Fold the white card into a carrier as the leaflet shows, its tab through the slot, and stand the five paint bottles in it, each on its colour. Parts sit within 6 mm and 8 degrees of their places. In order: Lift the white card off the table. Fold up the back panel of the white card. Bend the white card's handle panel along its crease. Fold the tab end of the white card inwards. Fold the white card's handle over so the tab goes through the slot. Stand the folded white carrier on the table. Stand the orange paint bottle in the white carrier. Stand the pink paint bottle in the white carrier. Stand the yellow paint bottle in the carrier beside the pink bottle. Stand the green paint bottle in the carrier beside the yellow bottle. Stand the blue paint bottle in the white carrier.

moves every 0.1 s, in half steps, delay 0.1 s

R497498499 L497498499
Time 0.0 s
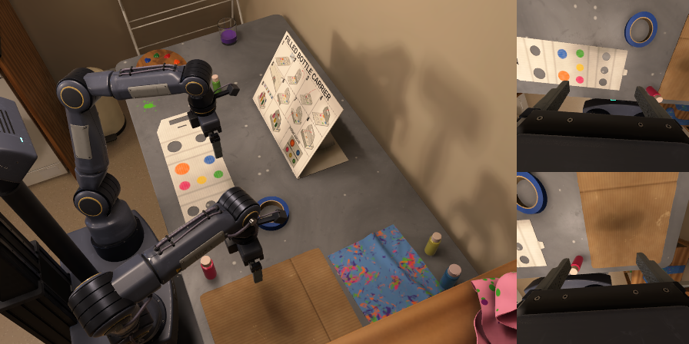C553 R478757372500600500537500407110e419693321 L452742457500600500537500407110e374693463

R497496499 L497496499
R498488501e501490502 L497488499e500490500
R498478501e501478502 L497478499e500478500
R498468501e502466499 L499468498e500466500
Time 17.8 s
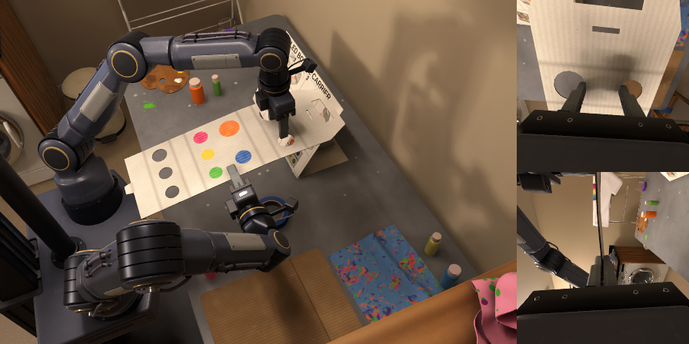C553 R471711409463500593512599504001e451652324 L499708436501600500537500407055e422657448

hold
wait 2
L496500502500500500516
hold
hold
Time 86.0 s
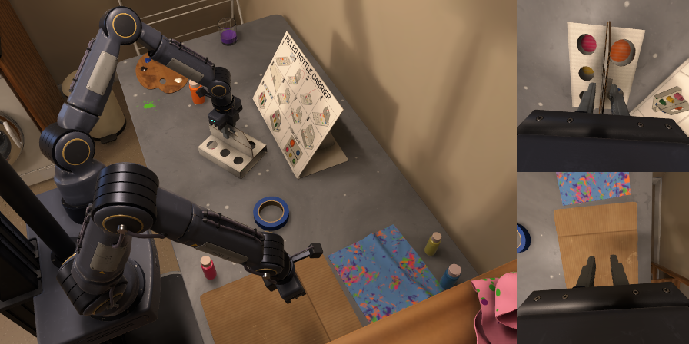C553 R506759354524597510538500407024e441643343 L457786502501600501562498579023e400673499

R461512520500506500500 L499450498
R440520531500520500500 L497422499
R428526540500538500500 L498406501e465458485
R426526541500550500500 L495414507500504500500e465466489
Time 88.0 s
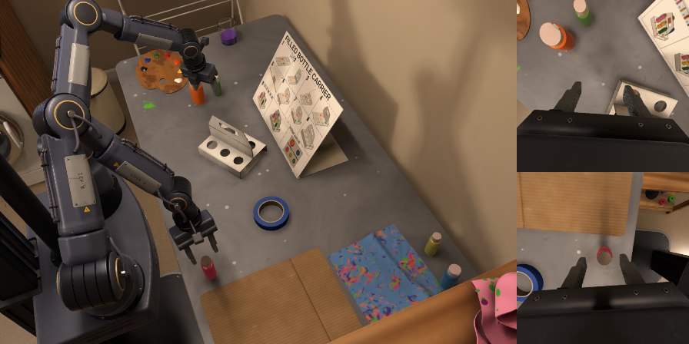C553 R445782388514597478415500447055e389663408 L436773544510598515586499449070e369673508

L471514553507560496500
L471516553504560495500e450548526
R498500496 L467518558504560495500e447558528
L462520565504548495500e454562524
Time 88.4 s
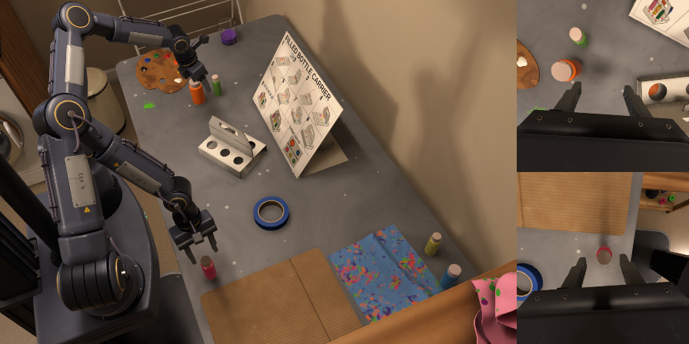C553 R445782388513597478415500447055e390663408 L430777556519597512557499418070e359682514

L458520571504536495500
L464518564501520497500
L471512549
L485506524
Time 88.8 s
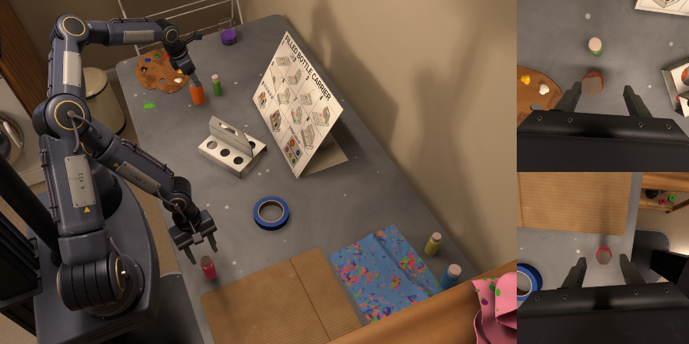C553 R445782388514597478415500447055e390663408 L423781570524597509537499407070e355693517

hold
hold
hold
L499498498
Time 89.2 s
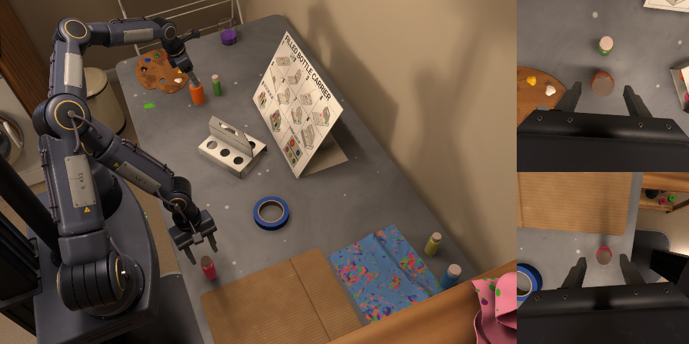C553 R445782388513597478415500447055e390663408 L421782572524597509537499407070e355693517

hold
R500510496 L501508497
R501528493 L504526498
R501550493 L504546498
R500564496 L502560499
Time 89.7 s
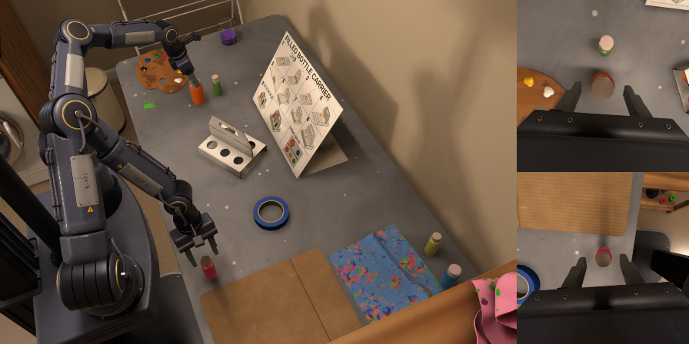C553 R445787388513597478415500447055e395666410 L422787572524597509537500407070e356697518

R500566496 L501564497
R499550498 L501550497
R499532498 L499530498502500499500e500526504
Le495518503
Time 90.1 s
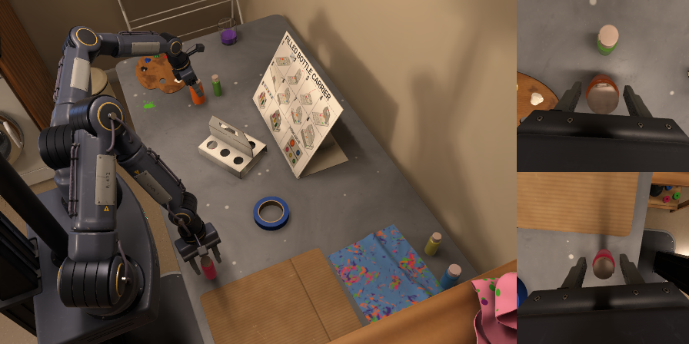C553 R445798387514597478415500447055e406672414 L422798572524597509537500407070e357704520

R498502496
hold
R499498498500500500497 L498498496500500500497
hold
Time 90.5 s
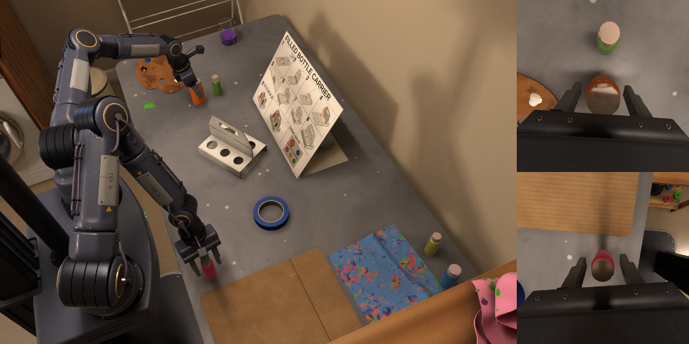C553 R445799387513597478415500447055e406672414 L422799572524597509537500407070e357705520

R499500498 L499498498
R498500496500500500497 L499496498500500500497
hold
R499500498500500500497 L499496498500500500497
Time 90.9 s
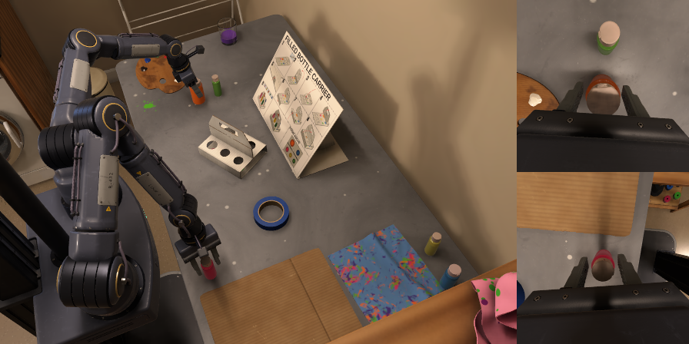C553 R445799387513597478415500447049e406672415 L422799572524597509537500407064e357705520

L499498498
R501500497500500500497 L499498498500500500497
hold
R498498496502500499497 L498498496502500499497
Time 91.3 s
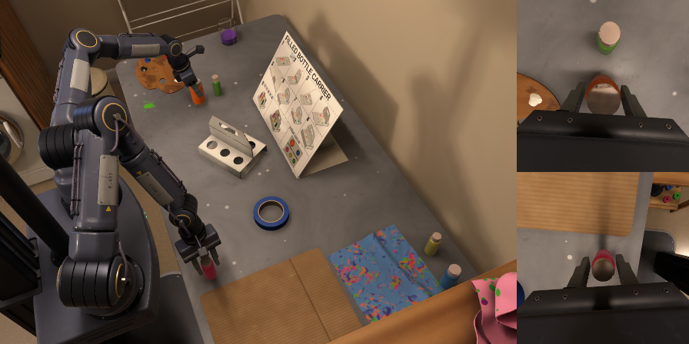C553 R445799387513597478415499447043e406672415 L422799572524597509537499407058e357705520

hold
R499500498500500500497 L499496498500500500497
hold
R499500498500500500497 L501498497500500500497
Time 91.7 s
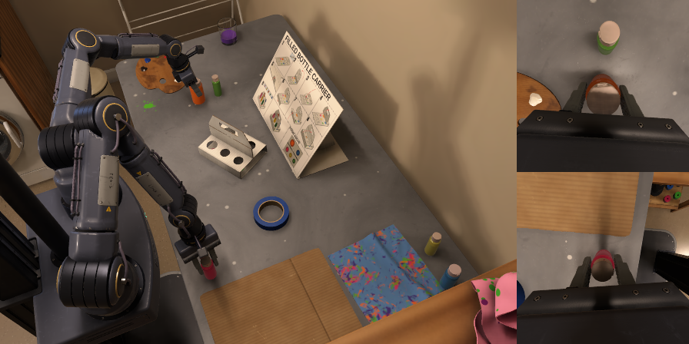C553 R445799387514597478415500447037e406672415 L422799572524597509537500407052e357705520

hold
R498498496500500500497 L498498496500500500497
hold
R499500498500500500497 L499496498500500500497
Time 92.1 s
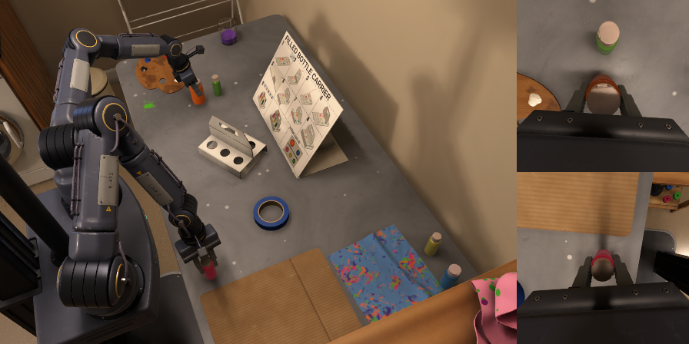C553 R445799387514597478415500447032e406672415 L422799572524597509537499407047e357705520

R499500498
hold
R501498497502500499497
hold
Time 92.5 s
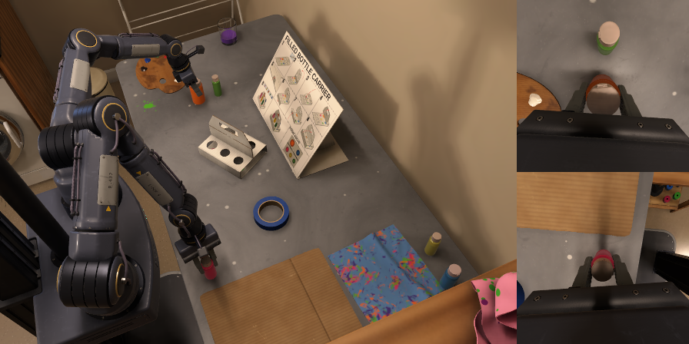C553 R445799387514597478415500447032e406672414 L422799572524597509537499407047e357705520

R498500496500500500500
hold
hold
hold
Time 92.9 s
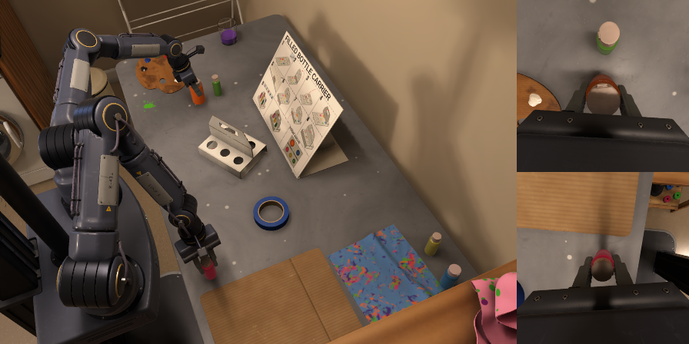C553 R445799387514597478415500447032e406672415 L422799572524597509537499407047e357705520

hold
R503500496
L501494497
hold
